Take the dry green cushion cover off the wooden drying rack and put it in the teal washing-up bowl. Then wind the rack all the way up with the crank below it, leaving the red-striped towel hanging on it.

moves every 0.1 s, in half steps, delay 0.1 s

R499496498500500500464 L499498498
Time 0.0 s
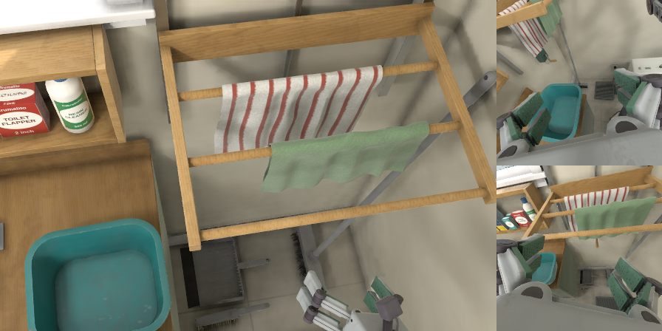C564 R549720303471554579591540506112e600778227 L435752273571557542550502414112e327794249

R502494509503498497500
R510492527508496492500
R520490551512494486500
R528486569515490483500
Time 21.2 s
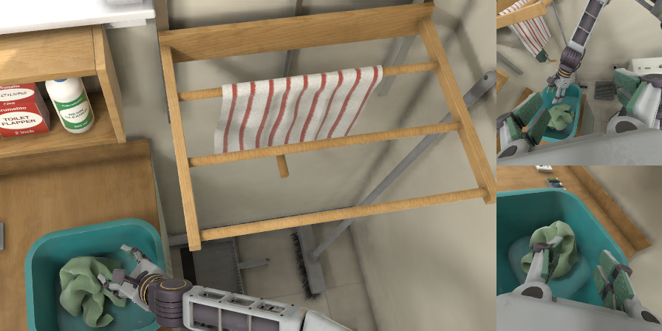C564 R454817336443568547558492581065e570737271 L435752273571557542550502414112e327793250

R599460515513502499500
R597468514512502501500
R593476515512504503500
R583486515510506502500
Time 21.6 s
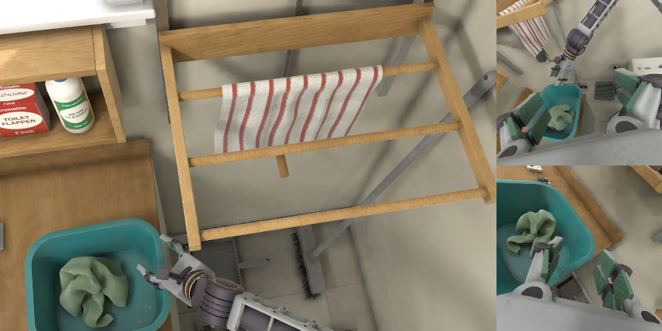C564 R475808339443561554559484579065e587743253 L435752273571557542550502414112e327793250

R572492516508508500500
R568496515506508500500
R564500516506508501500
R562506518505510503500
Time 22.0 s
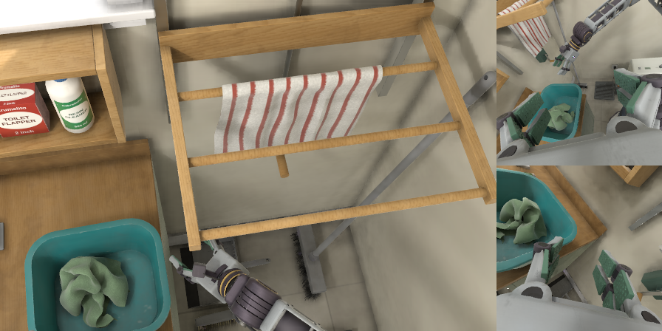C564 R491807343444557561562481576065e597761240 L436752273571557542550502414112e327793250

R560508517505510503500e507594465
R563514520505512503500e498590468
R575524531503518503500e495576470
R586534544502522507500e493554478
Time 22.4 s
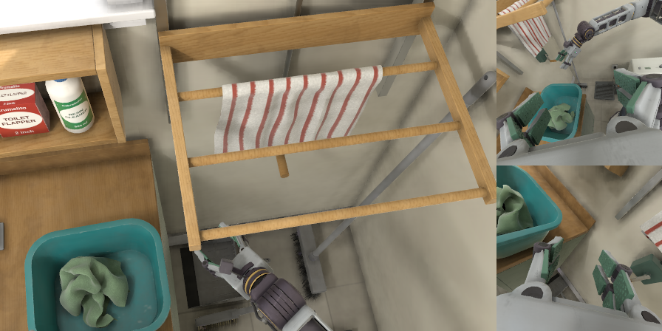C564 R504809347447552567568480570065e598784231 L436752273571557542550502414112e327793250

R584542552500526508500
R577544555498528508500
R568538557498528508500
R562534555498526508500
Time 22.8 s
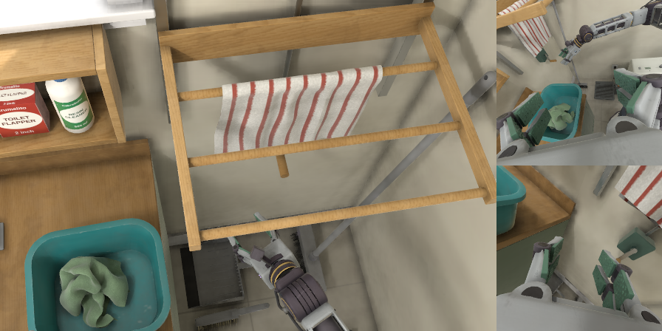C564 R522818359457550575581484557065e597792228 L436752273571557542550502414112e327793250

R554526549496524507500
R546522545494522507500e481544524
R541518541494520507500e474566520
R542520548494522507500e468566529
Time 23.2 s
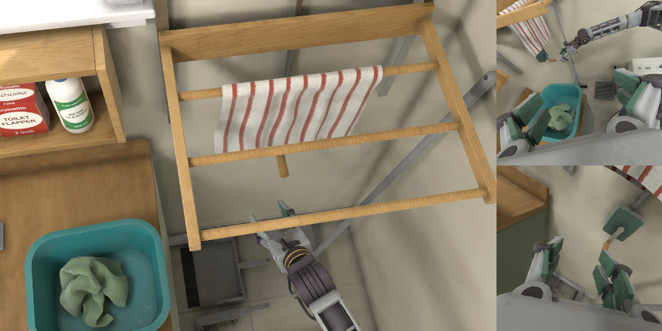C564 R534825371468550580590491542065e595795233 L436752274571557542550502414112e327793250

R545518557494524507500
R547518559494526509500
R543514556494524509500
R536508546494520507500
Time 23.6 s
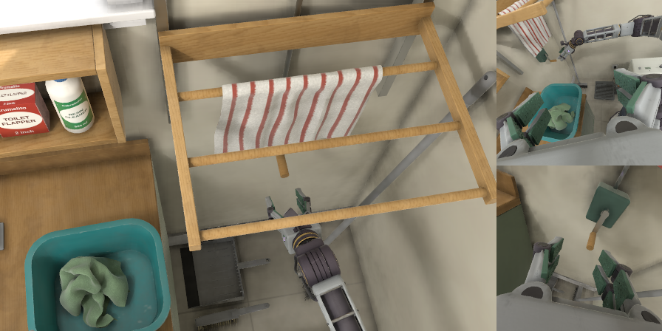C564 R544831383478553582596498527065e588807240 L436752273571557542550502414112e327793250

R520500526497512503500
R505496505
hold
hold
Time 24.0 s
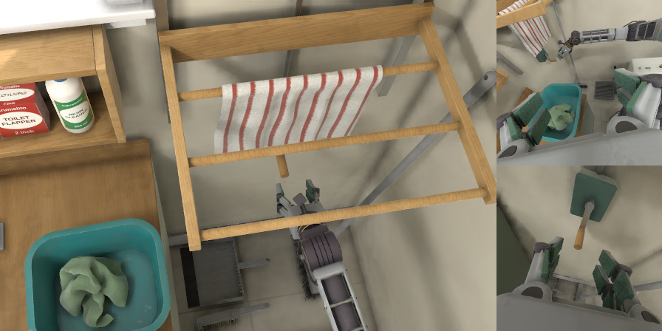C564 R548833390484555582598502518065e584811245 L436752274571557542550502414112e327793250

hold
hold
R495508519
R492522541
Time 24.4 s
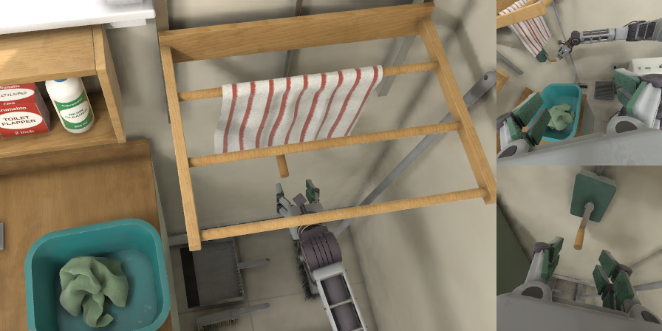C564 R548833390484555582598502518065e584811245 L436752273571557542550502414112e327793250

R486538563
R483546576
R481546574498500500500
R484538564
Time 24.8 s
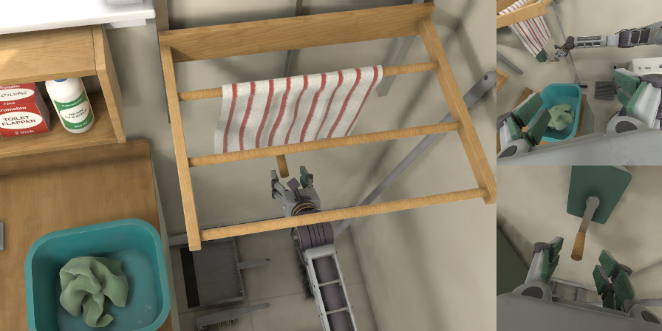C564 R546842405484555582598502518065e574816256 L436752274571557542550502414112e327793250

R486528546
R490522532
R494510515
R497500503
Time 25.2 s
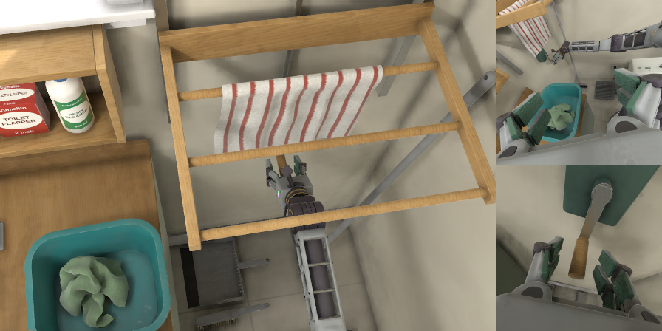C564 R543848416483555582598502519065e564818267 L435752273571557542550502414112e327793250

hold
hold
hold
hold
R500494500500500500460
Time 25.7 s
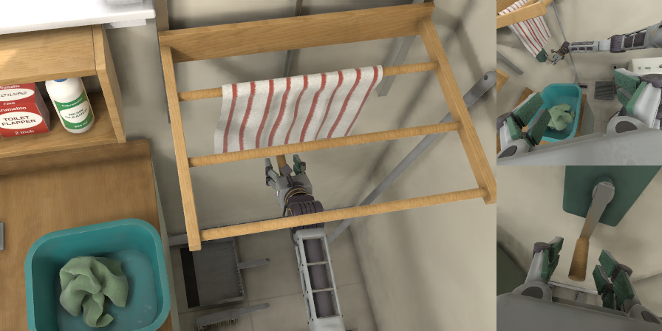C564 R543848416484555582598502518065e563818267 L436752273571557542550502414112e327793250

R500494500500500500460
R500494500500500500460
R499494498500500498460
R499494498500500498473
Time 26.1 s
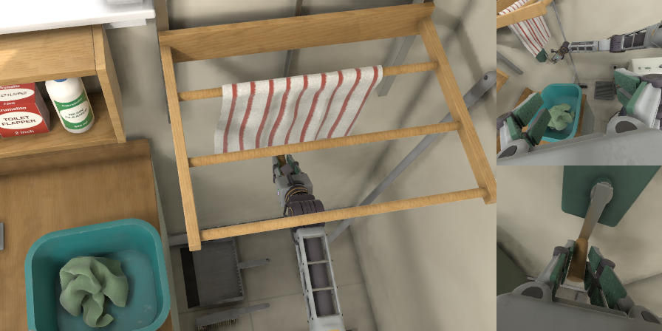C564 R543848416484555582598502518023e563818268 L436752274571557542550502414112e327793250

R499494498
R485494494502500500500
R469494492
R443486488506500501500
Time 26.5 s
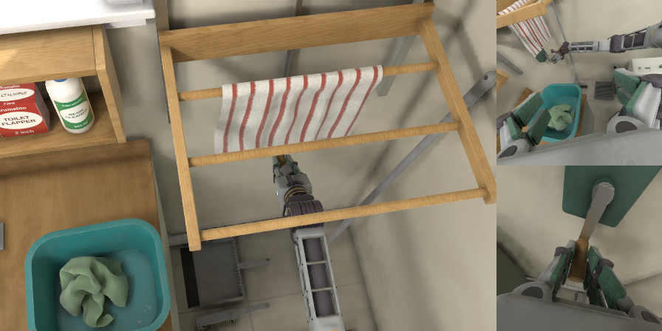C564 R543848416484555582598502518023e563818268 L436752274571557542550502414112e327793250

R422472482508500500500
R412448482515498500500
R419430486518498501500
R433412489524500502500
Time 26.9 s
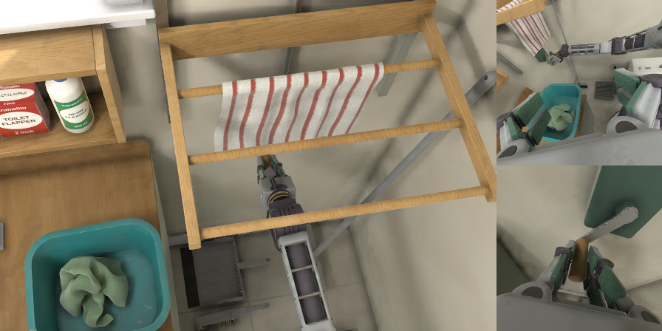C564 R531843414484549585598502518023e562821265 L436752274571557542550502414112e327793249

R454406493526500504500
R476398496524498502500
R496398501520500501500
R519394505518500501500
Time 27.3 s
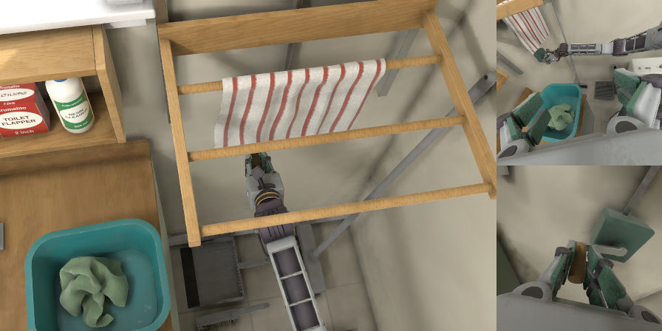C564 R524828412481536591598503519023e561824263 L436752274571557542550502414112e327793249

R541396510515502498500
R564414516
R586428520509504498500
R600454521
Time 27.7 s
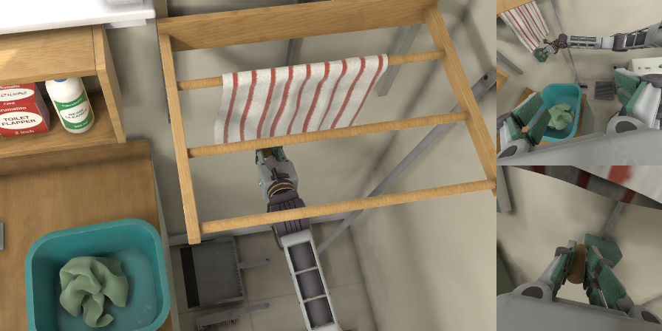C564 R531811413480531593598503520023e566818264 L435752273571557542550502414112e327793249

R610478522 L502498500
R604506520500506494500
R600528519498504493500
R587548516493502494500
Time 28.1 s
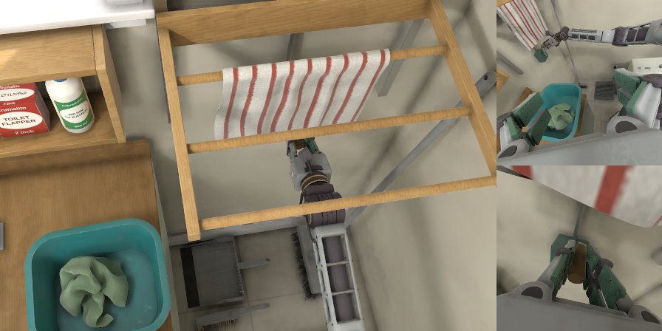C564 R550808417480529594598503519022e571811264 L435752273571557542550502414112e327793250

R575568513489504493500
R554576507487502495500
R540590504484504492500
R521600499480502491500
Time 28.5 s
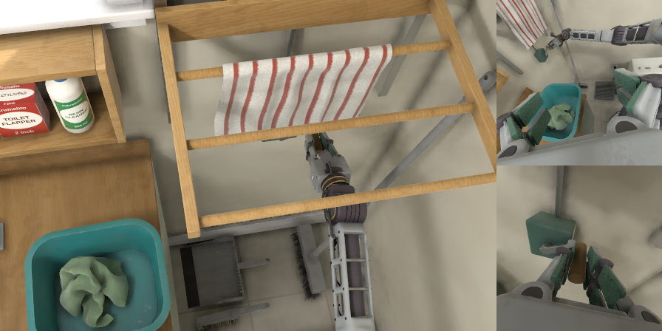C564 R562821420481536592598503519023e571809266 L435752273571557542550502414112e327793250

R499602496477502492500
R475604492476500490500
R456592487479500493500
R434576483481500495500
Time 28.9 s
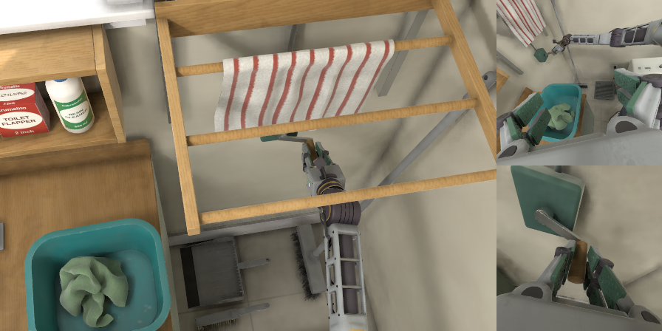C564 R560837420482547587598503518023e568811268 L435752273571557542550502414112e327793250

R417560479485500494500 L499498498
R404532480491498496500 L495496495
R390510476 L494496492
R392478479e476520506
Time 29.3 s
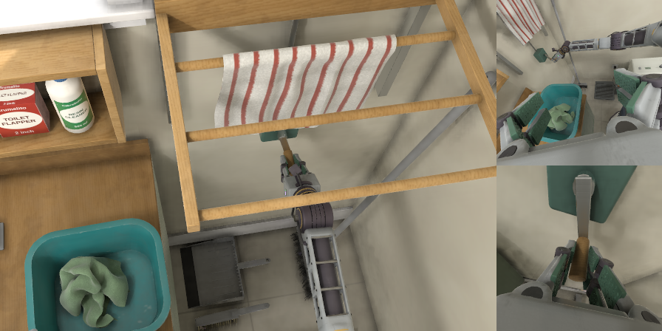C564 R546849417484554582599503517023e566815268 L436752274570557542550502414112e327793250

R395454482499498496500e475516508
R415434487
R431418489
R452410492
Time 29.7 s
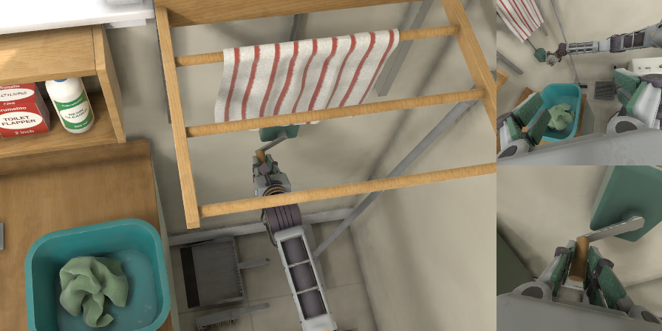C564 R528841413485556581598501517023e563818268 L435752273571557542550502414112e327793249

R466400495
R486396498
R505394503 L495498495
R531394508
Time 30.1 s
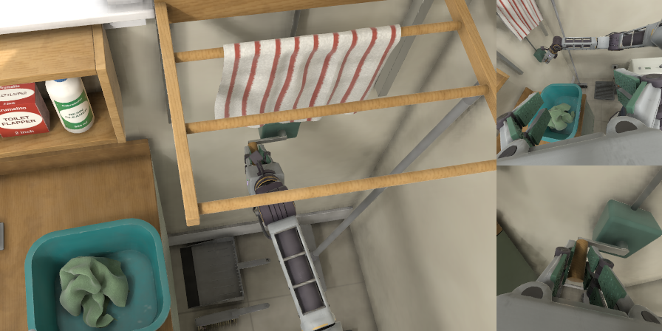C564 R524825412483557580598503519023e563814271 L436752274571557542550502414112e327793250

R553408511
R576424517507504498500
R596444520
R608476521
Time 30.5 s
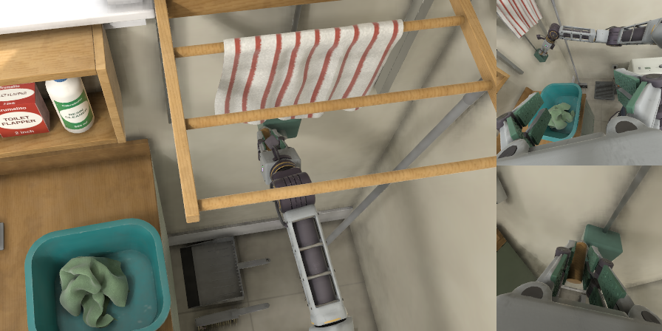C564 R532809414481556580598504520023e565807273 L434752273571557542550502414112e327793249

R620502522
R612536520
R603556518
R580568512
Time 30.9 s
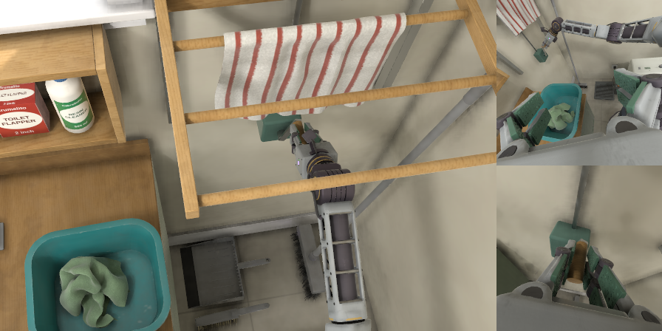C564 R552808417480554582598505520023e568803273 L435752273571557542550502414112e327793250

R564580510
R546590506
R531598502
R509606498 L504498501
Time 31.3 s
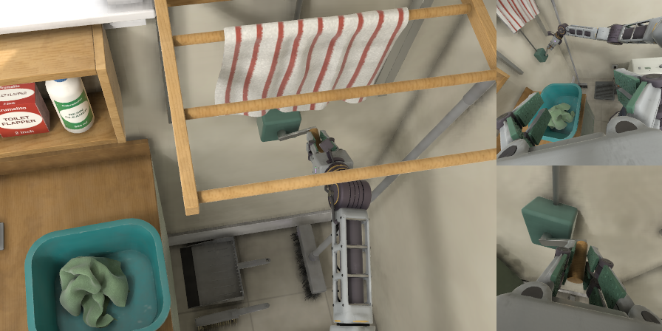C564 R563822420482553583598503519022e568805272 L435752273571557542550502414112e327793249

R487604493
R464596489e477538494
R446588486493502494500
R424572483
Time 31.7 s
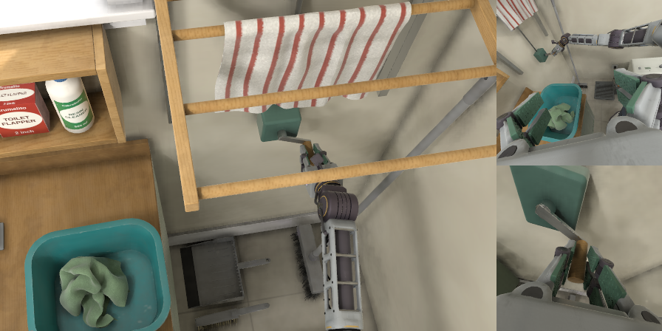C564 R559839419483552583598503519023e565811270 L436752273571557542550502414112e327793250

R412550480
R398526478 L493496494
R394498479
R396470480
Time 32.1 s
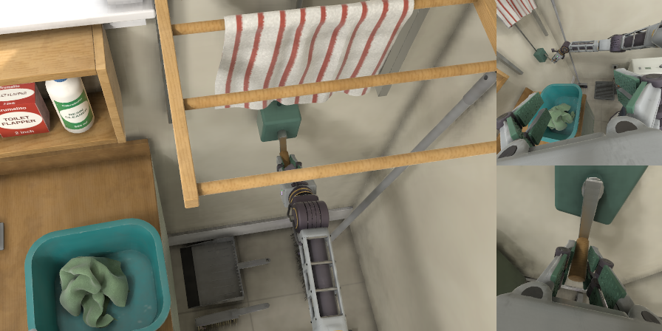C564 R544849416484555582598503517024e563818267 L436752274571557542550502414112e327793249

R405446482
R421428486
R437414488 L499498498
R458408494
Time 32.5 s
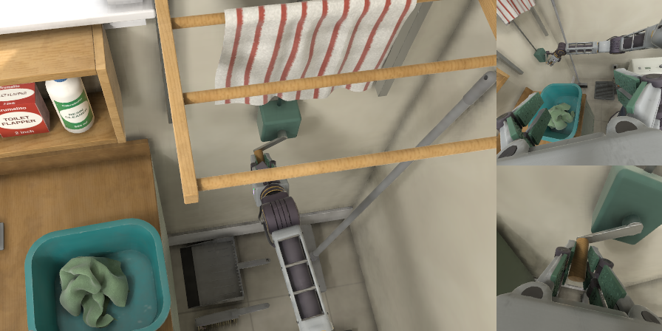C564 R527840413485557581599502517023e561819268 L435752273571557542550502414112e327793249

R474400497
R492406500
R503414503 L496496493
R505442503
